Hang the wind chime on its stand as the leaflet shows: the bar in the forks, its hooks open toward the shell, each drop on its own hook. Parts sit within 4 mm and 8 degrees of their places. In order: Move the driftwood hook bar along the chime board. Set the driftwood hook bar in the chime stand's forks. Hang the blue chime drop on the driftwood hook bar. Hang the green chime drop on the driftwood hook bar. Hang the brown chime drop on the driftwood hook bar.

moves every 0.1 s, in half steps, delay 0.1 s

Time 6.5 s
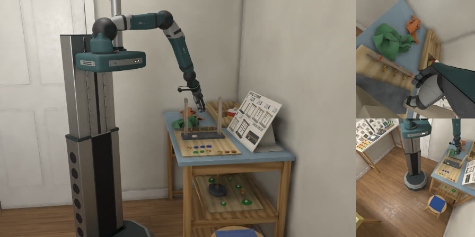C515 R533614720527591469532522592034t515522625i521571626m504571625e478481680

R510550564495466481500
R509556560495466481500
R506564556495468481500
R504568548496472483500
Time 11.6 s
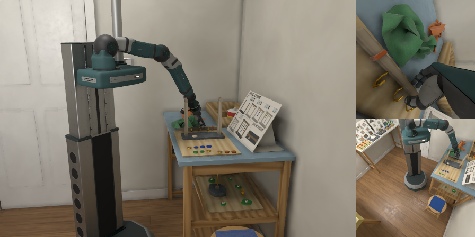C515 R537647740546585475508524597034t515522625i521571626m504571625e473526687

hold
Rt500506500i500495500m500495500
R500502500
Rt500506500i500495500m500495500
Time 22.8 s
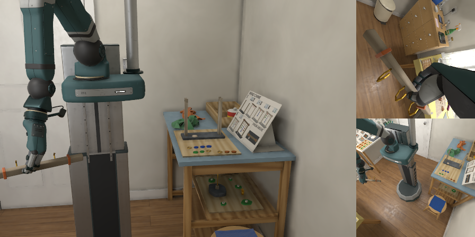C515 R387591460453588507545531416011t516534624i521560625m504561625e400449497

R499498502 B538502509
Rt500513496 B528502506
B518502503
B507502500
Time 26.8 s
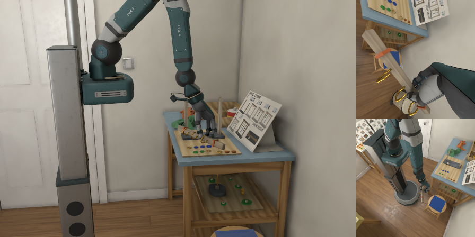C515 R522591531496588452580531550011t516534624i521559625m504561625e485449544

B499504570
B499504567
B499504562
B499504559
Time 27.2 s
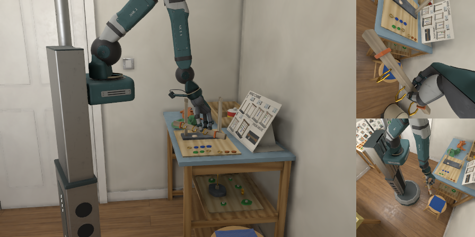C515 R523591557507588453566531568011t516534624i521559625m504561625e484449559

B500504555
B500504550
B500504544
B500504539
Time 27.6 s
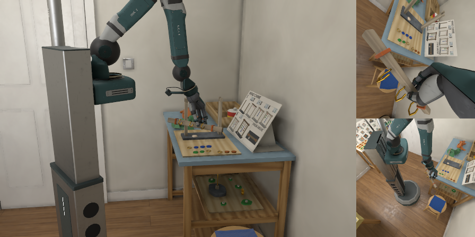C515 R520591574515588454555531578011t516534624i521559625m504561625e481449570

R500498498 B501504535
B501504529
R502500500 B501504523
B501504518
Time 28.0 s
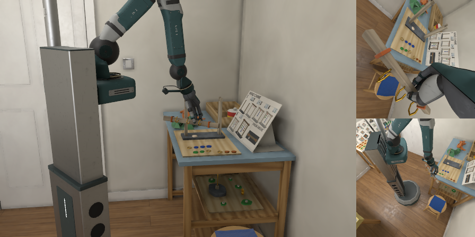C515 R517591585519588456546531583011t516534624i521559625m504561625e479448576

B501504514
B501504508
hold
hold
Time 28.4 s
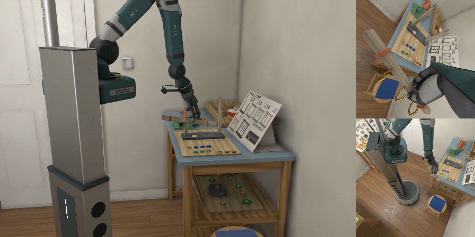C515 R515591589521588457543531585011t516534624i521559625m504561625e478449579

hold
R500502500 B500500500
R500510500500500500500e500510500
R500522500e498522500
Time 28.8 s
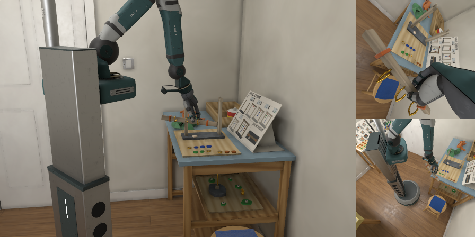C515 R515592589521588457543531585011t516534624i521559625m504561625e478449579

R500536500e498536500
R500548500e502546501
R500554500e507552502
R500552500e507550502
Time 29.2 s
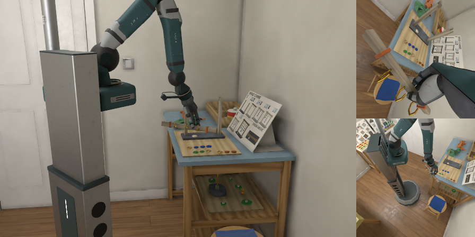C515 R515600589521588457543531585011t516534624i521559625m504561625e478456579

R500546500e502544501
R500542500i499489495e500542500
R500540500e498540500
R500540500e498540500
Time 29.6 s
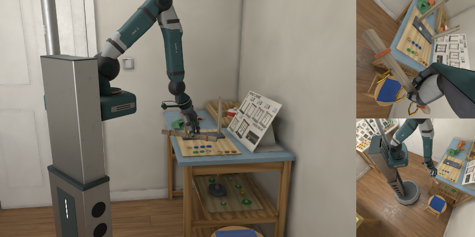C515 R515610589521588457543531585011t516533624i521559625m504561625e479466580

R500540500e498540500
R500540500e498542500
R498540500e498540500
R498540500e498540500
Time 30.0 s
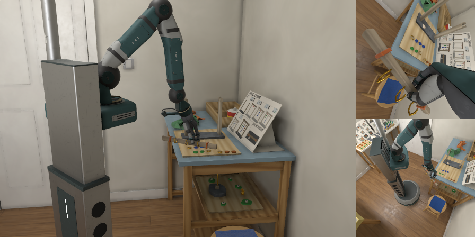C515 R515619589521588457543531585011t515533624i521559625m504561625e479475580

R500538502e496538499
R500530502e489534497
R500518500e491522496
hold
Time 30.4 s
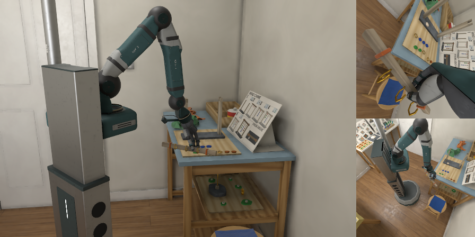C515 R515625589521588457543531585011t515533624i521559625m504561625e478483579

hold
hold
hold
hold
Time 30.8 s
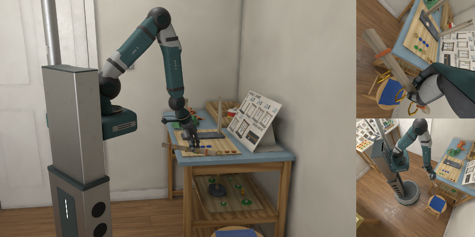C515 R515626589521588457543531585011t515533624i521559625m504561625e478483579

R503502520500496500500
R508504541502492500500
R515504566502488500500
R517506584503484497500
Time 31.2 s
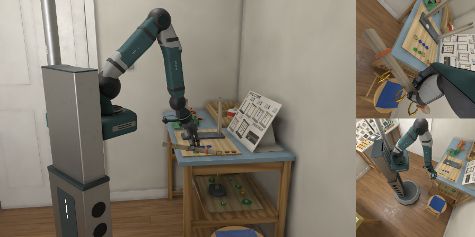C515 R516627593522588458540531586011t515533624i521559625m504561625e478484581

R519506598503482497500
R520508604504482499500
R522506610504484499500
R522508610506486499500
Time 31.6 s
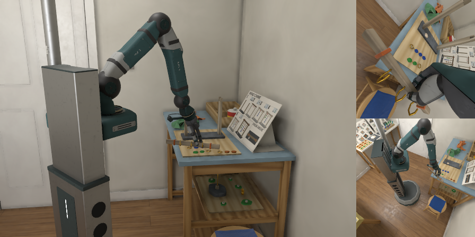C515 R522628614529588463529529591011t515533624i521559625m504561625e477488590

R524508610505486497500
R526506609505488497500
R528506609504490499500
R527506607504490499500
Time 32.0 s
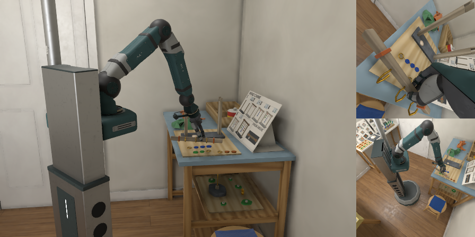C515 R528630636533589468521526594011t515533624i521559625m504561625e477494600

R529506606504492499500
R529504606506492499500
R531504606505492497500
R532506603503492497500
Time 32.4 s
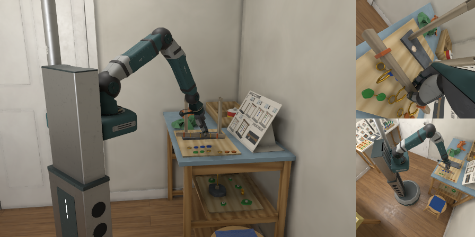C515 R535631658536589473515523596011t515533624i521559625m504561625e478503608

R529514598504494499500
R526522586504496499500
R517528560
R510530532502498500500
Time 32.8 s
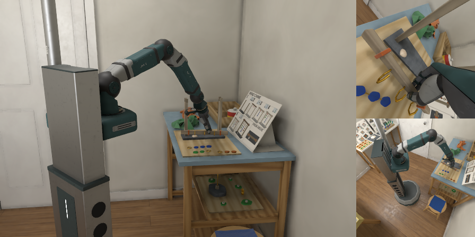C515 R542634677537590476512522597011t515533624i521559625m504561625e479515616

R503520512
hold
R498500500
Rt501513496i500490497m500494498
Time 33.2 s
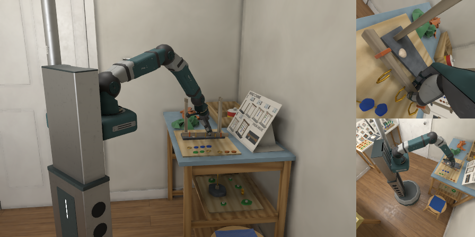C515 R542638680537590476511521597011t515533624i521559625m504561625e480521618

hold
hold
R498500500
R499498502
hold
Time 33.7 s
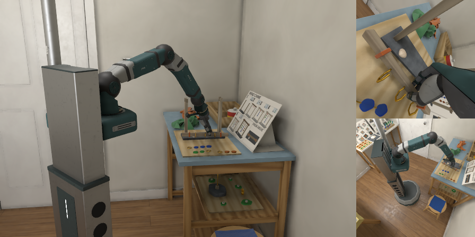C515 R542638680537590476511521597011t516533624i521559625m504560625e480521618

hold
hold
R500512498498500500500
R500526498497498503500
R500534500
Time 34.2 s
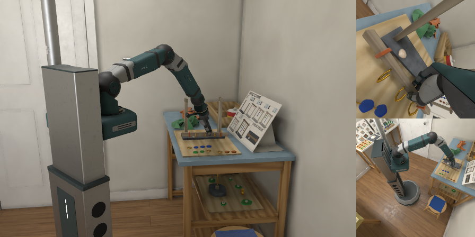C515 R542638680537590476511521597011t516533624i521559625m504560625e480522618

R500532502
R498528500
R498524499
R500514500
